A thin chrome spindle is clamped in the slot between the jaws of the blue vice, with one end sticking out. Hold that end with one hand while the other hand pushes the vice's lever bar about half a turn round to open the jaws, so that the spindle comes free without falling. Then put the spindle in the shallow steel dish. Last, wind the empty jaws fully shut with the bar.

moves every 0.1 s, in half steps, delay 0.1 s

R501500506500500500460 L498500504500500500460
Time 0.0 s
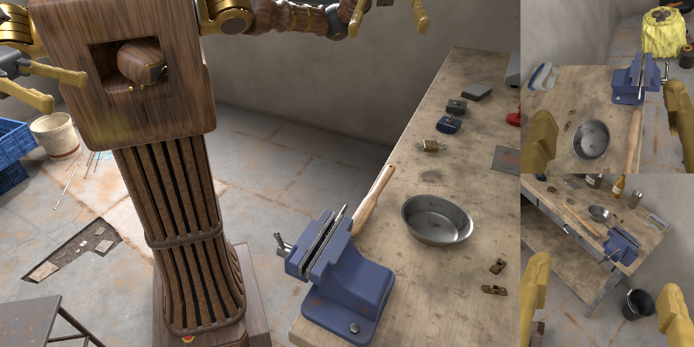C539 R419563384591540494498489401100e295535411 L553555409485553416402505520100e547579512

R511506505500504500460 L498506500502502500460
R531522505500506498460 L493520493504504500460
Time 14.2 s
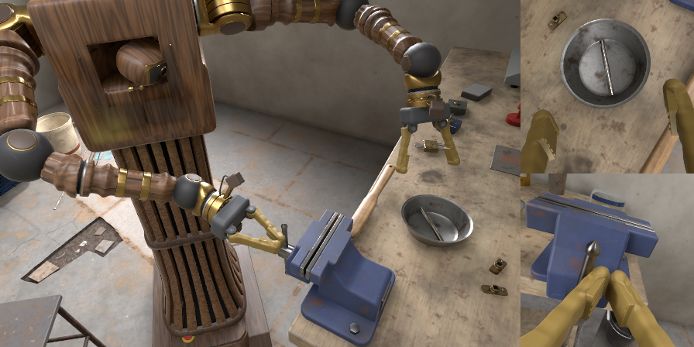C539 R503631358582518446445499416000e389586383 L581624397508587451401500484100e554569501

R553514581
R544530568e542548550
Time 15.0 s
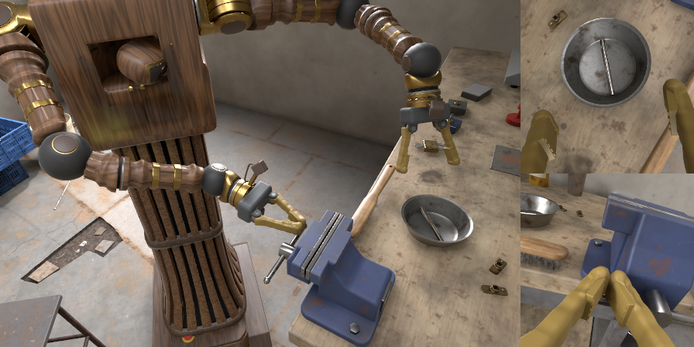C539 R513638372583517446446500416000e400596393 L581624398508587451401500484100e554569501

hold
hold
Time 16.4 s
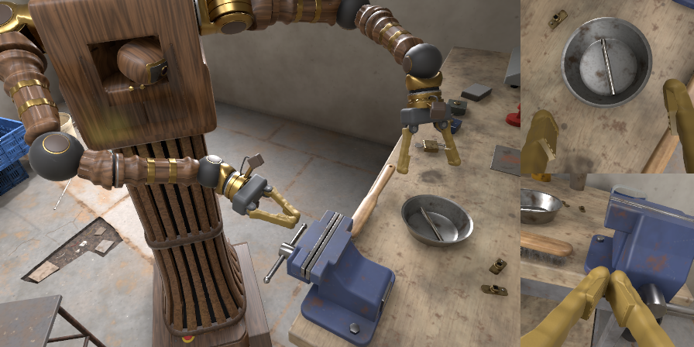C539 R509635375581523447445500416000e397594391 L582625398508587451401500484100e554569501

R464470540507498511540e433592530
R471476529505498509540e429654590
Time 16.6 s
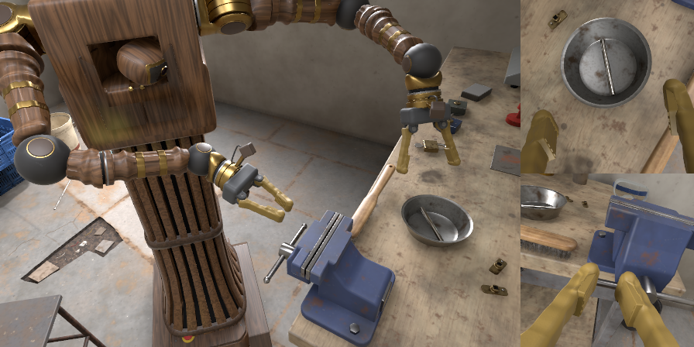C539 R505631379581529448446500416028e393593388 L582625397508587451401500484100e554569501

R474482517503500506540e446664633
R472492501500502504540e467630636
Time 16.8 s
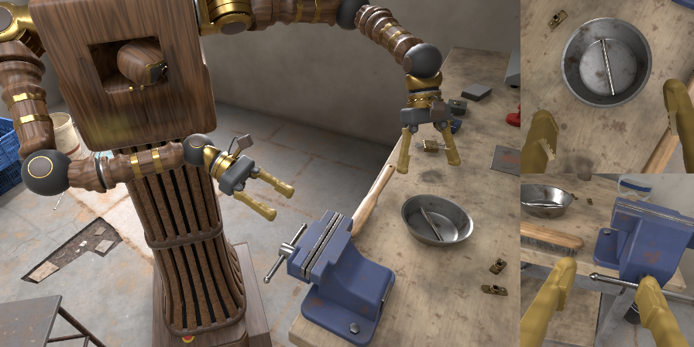C539 R503629382580532450447501415064e387605393 L582625397508587451401500484100e554569501

R479502496498504502529e486574592
R488504497e497528543
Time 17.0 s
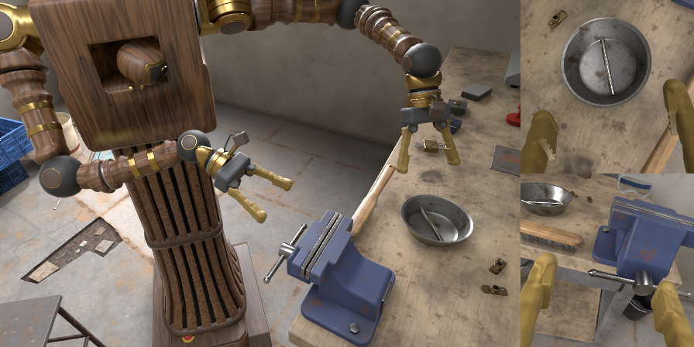C539 R501628382580534450447500416100e383619406 L582624398508587451401500484100e554569501

hold
hold
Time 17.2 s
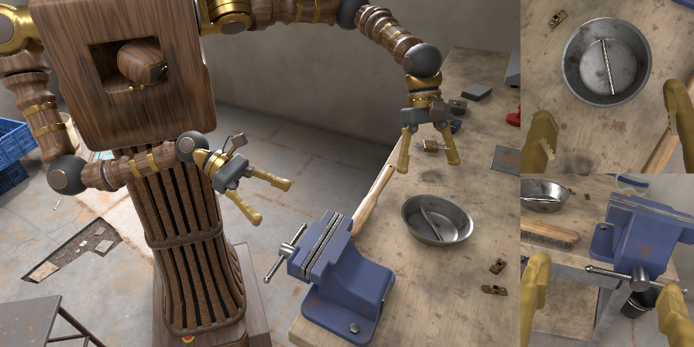C539 R500629381579534449446500416100e382623413 L582624397508587451401500484100e554569501

hold
hold
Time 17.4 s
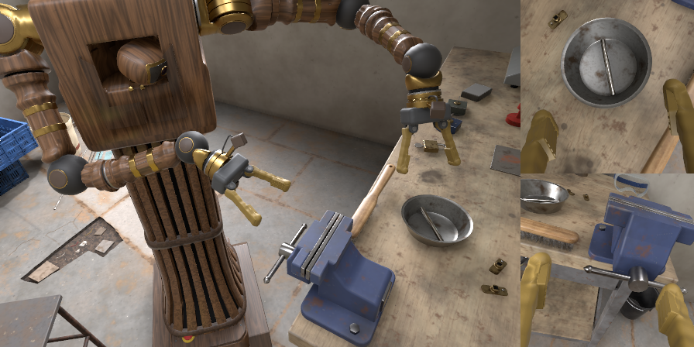C539 R500629381579533449446500416100e382624413 L582624398508587451401500484100e554569501

hold
R500500502
R500502502
hold
